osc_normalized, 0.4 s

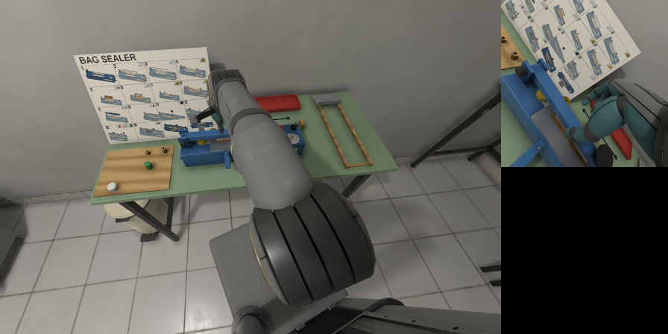R 432 36 950, 0 0 -100, 100 -6 0, 31, tips 13 10 105, 13 69 106, 5 37 62. Base. Head -25 57. Camera 2 129 1373, 49 -23 -84, -42 -91 0

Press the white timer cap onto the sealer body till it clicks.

[0.049, 0.573, -0.053, -0.001, -0.005, -0.155, 0.23, 0.000, 0.000, 0.000, 0.000, 0.000, 0.000, 0.000, 0.000, 0.000, 0.000, 0.000, 0.000, 0.000, 0.000]
